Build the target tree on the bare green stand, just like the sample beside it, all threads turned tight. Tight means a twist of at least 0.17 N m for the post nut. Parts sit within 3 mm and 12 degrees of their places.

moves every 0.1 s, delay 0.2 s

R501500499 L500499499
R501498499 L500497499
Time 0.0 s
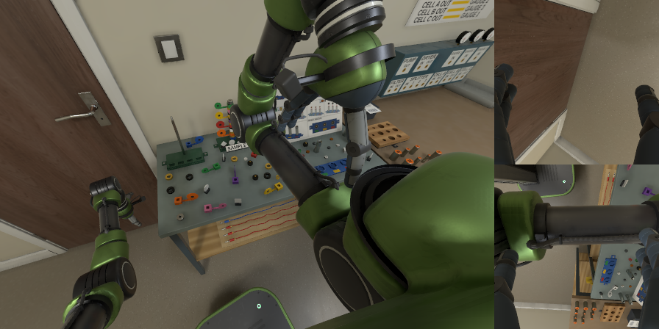C548 R527551306500600500451500587126t500425646i512574647m488574647e504573353 L368698356477588542543548423126t500575645i512426647m488426647e415635270 E471548

R501493499e500495500 L500492499e499491502
R500485499e499487499 L500484499e499484502
R500477498e499479499 L501476499e499476502
R500470498e499472500 L501469499e499472501
R501466498e499469500 L501466499e499470502
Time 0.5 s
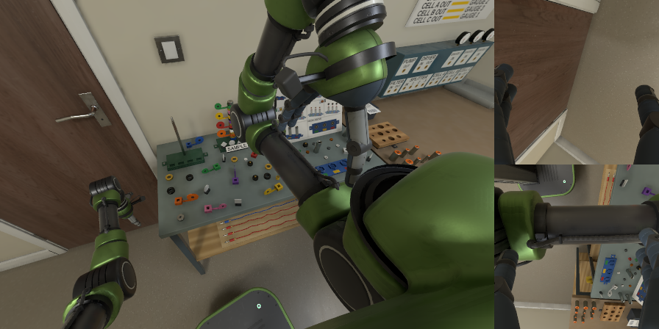C548 R527551306500600500451500587126t500425646i512574647m488574647e504572353 L368697355477588542543548423126t500575645i512426647m488426647e415635270 E471548

R501466499e500469500 L501466499e499470502
R501469499e500471500 L500469499e499470502
R500472499e500475500 L500472499e499470502
R500472499e499475500 L500472500e499470502
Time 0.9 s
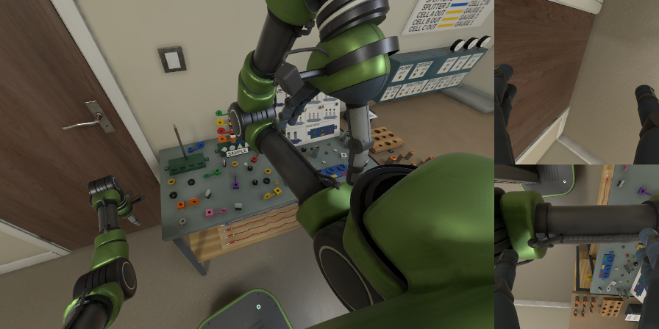C548 R527549306500600500451500587126t500425646i512574647m488574647e504571353 L368696356477588542543548423126t500575645i512426647m488426647e415635270 E471548

R500474499e499476500 L500473499e499471502
R501473499e500475500 L501472499e499471502
R501472499e500475500 L501472499e499471501
R501472498e500475500 L501472499e499471502
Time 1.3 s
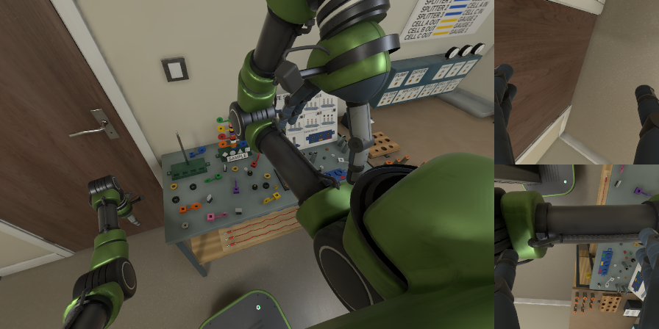C548 R527549306500600500451500587126t500425646i512574647m488574647e504571353 L368696356477588542543548423126t500575645i512426647m488426647e415635270 E471548

R501473498e499476500 L501473499e499471502
R500475498e499477499 L500474499e499471502
R500478499e500481499 L500477499e499471502
R500485499e500488499 L500484499e499476502
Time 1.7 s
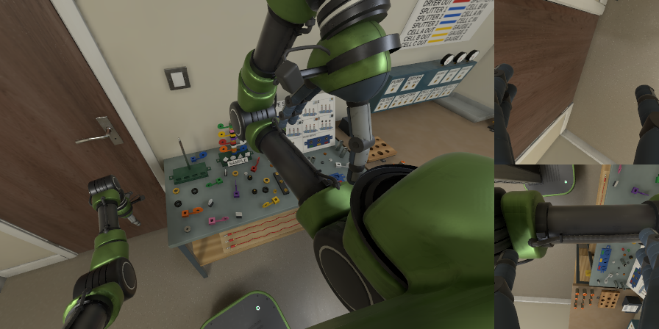C548 R527549306500600500451500587126t500425646i512574647m488574647e504571353 L368696356477588542543548423126t500575645i512426647m488426647e415635270 E471548

hold
hold
hold
hold
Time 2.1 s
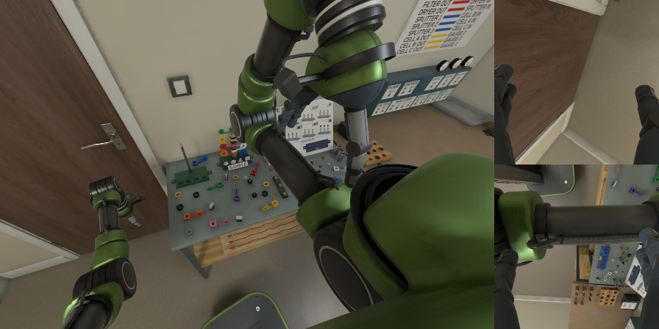C548 R527551306500600500451500587126t500425646i512574647m488574647e504573353 L368698356477588542543548423126t500575645i512426647m488426647e415635270 E471548

hold
R499494502496500498500t500503500i500497500m500497500 L498495497502506501500t500497500i500504500m500504500
R497489507490500495500t500511500i500489500m500489500 L496492493504514503500t500488500i500512500m500512500
R494480516479501490500t500512500i500488500m500488500 L492486484507528506500t500488500i500512500m500512500
R493472523468502486500t500511499i500489499m500489499 L490480473508540509500t500489500i500511500m500511500
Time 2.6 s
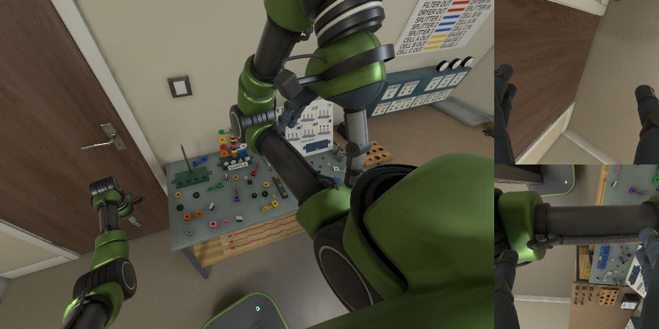C548 R527551306501600499451501587126t500426646i512573647m488573647e504573353 L368698356477588542542548423126t500575646i512427647m488427647e415635270 E471548

R495460522456504481500t500510499i500490499m500490499 L491475458506549512500t500489500i500511500m500511500
R499450519447505478500t500511500i500489500m500489500 L494472446503553515500t500489500i500511500m500511500
R499442519441506479500t500512500i500488500m500488500 L498473438500552516500t500489500i500511500m500511500
R496438524438507483500t500513500i500487500m500487500 L501474434497548516500t500489500i500511500m500511500
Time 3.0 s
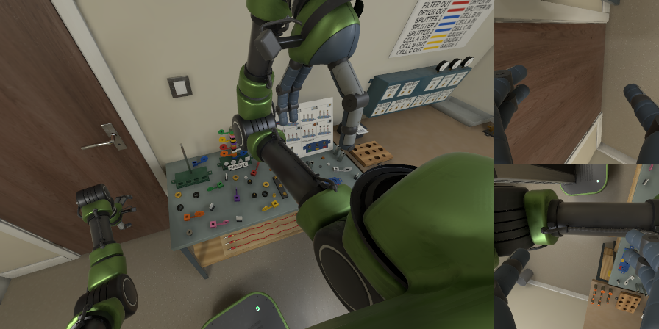C548 R525542311514594468456535583102t500440645i512558647m488558647e506581353 L365692349489582556506557418102t500560646i512441647m488441647e417643260 E471548

R492438531437510490500t500512500i500488500m500488500 L504477432494542515500t500489500i500511500m500511500
R488440536436514497500t500512500i500488500m500488500 L505479432491538515500t500489500i500511500m500511500
R486445541438521503500t500512500i500488500m500488500 L506481432489535514500t500489500i500512500m500512500
R485451544440527507500t500512500i500488500m500488500 L506481432488532513500t500489500i500512500m500512500
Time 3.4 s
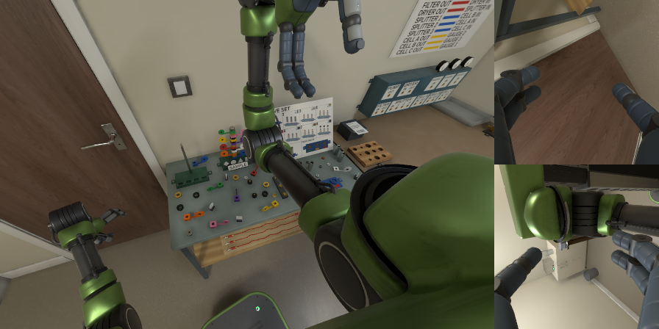C548 R524522317525549417473586543073t500455645i512544646m488544646e513594353 L365684329506583556453552428075t500547646i512455647m488455647e422651245 E471548

R485458548442533508500t500512500i500488500m500488500 L507481432487529512500t500488500i500512500m500512500
R486465552444537508500t500512500i500488500m500488500 L507481432486527512500t500488500i500512500m500512500
R487474558444538504500t500512500i500488500m500488500 L507481432485525511500t500487500i500513500m500513500
R489485562444536500500t500504499i500497499m500497499 L508480433485524511500t500496499i500503499m500503499
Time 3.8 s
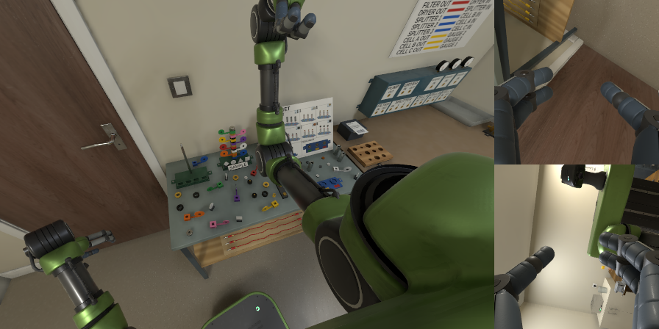C548 R519504331500485401472595486045t500468646i512531647m488531647e523608349 L367678307511590542423535447048t500534646i512468647m488468647e428656234 E471548

R491501562442527494500t500512496i500491497m500491497 L508479434484522510500t500488496i500509497m500509497
R492517561440517491500t500502500i500499500m500499500 L508479435483521510500t500497499i500502499m500502499
R492537561437508490500t500510497i500492498m500492498 L508478437483519509500t500489497i500509498m500509498
R490555563436505489500t500498502i500500502m500500502 L508479441484517508500t500501502i500500502m500500502
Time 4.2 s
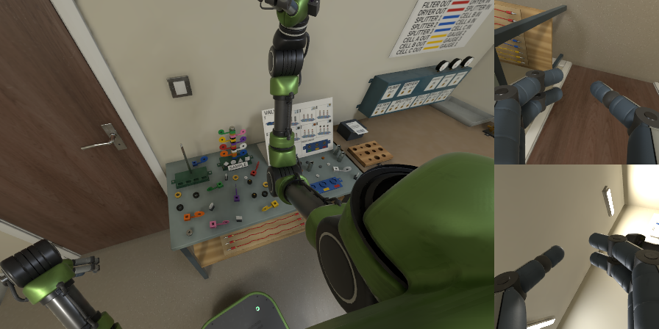C548 R514497351466432435457572446025t500479645i512521646m488521646e531625340 L369671285508597524407516466028t500523645i512478646m488478646e435658225 E471548

R488574565439511486500t500504499i500497500m500497500 L507483452486513506500t500497500i500502500m500502500
R485588566444518481500t500510497i500492498m500492498 L506487466490509504500t500490497i500508498m500508498
R486598565452526473500t500497502i500501501m500501501 L503492481494505502500t500502501i500500501m500500501
R489605561458529466500t500494502 L502496491i500498501m500498501
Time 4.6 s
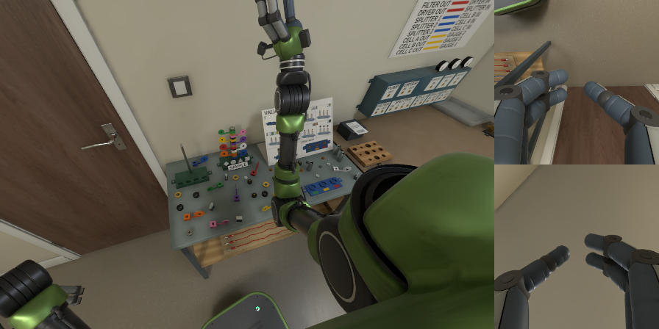C548 R510511374453412496456527414017t500484644i512517646m488517646e535642323 L372665265502600506401503483018t500517645i512482646m488482646e441659219 E471548

R496610553463529460500i500505502m500505502
R504614544465528456500
R513616532466525453500
R521617521466522452500
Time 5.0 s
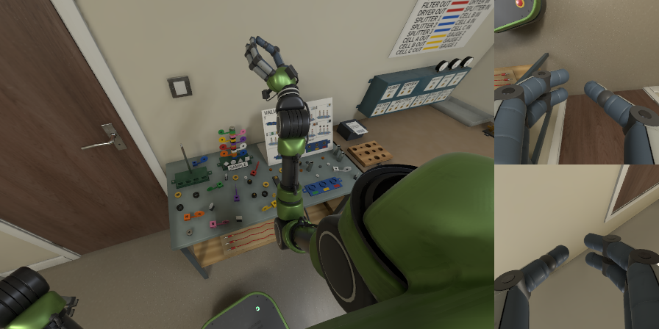C548 R505545396436444552435504424018t500482645i512517647m488517647e537650309 L372663261500600500401500487018t500518645i512483646m488483646e442660218 E471548

R528618508466518451500
R534617496465515451500
R540614482463511452500
R544609469461508454500 L500500499
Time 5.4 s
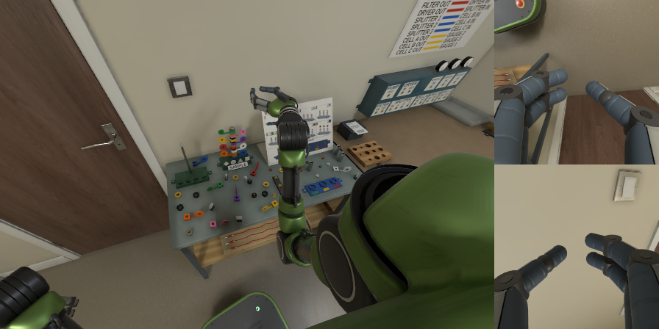C548 R511584406439504579422517440020t500481645i512518647m488518647e538654300 L372663261500600500401500487020t500519645i512482646m488482646e442660218 E471548

R547603455459505456500
R548598443457502460500
R546590430455500465500
R541582421454499471500
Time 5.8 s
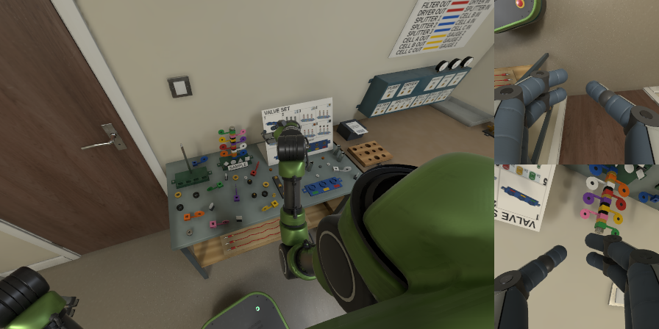C548 R525622399466562570428531438020t500481645i512518647m488518647e539657291 L372663261500600500401500487020t500519645i512482646m488482646e442660218 E471548

R532569418456499479500
R523556422460500487500
R514540437469502493500
R507526455479502497500
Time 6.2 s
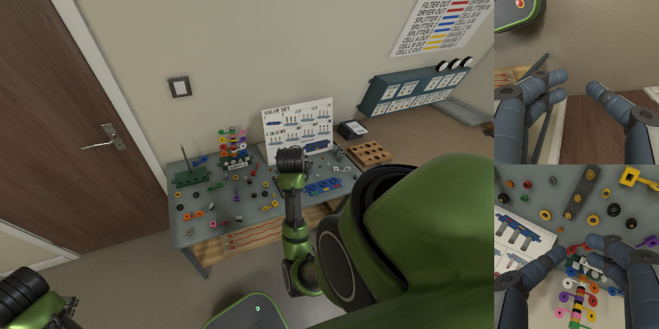C548 R539651374494595530438520424020t500481645i512518647m488518647e541659280 L372663261500600500401500487020t500519645i512482646m488482646e442660218 E471548

R502514474488502499500
hold
hold
hold
